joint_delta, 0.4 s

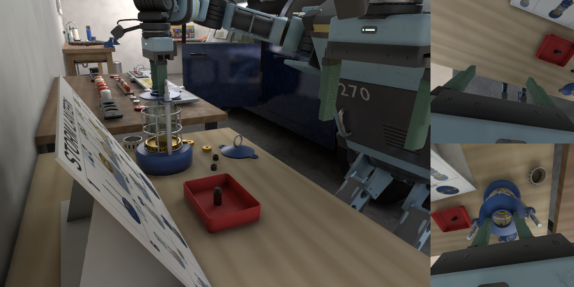R joints 140 40 -102 85 -75 93 47, 570 -256 203, 0 0 -100, -6 -100 0, 47. L joints 130 49 -78 107 -77 106 -119, 476 242 238, 0 0 -100, 0 -100 0, 110. Torso joints 372. Base. Camera 808 465 349, -45 -82 -36, -88 48 0

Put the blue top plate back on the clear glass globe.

R496502478510498474502490
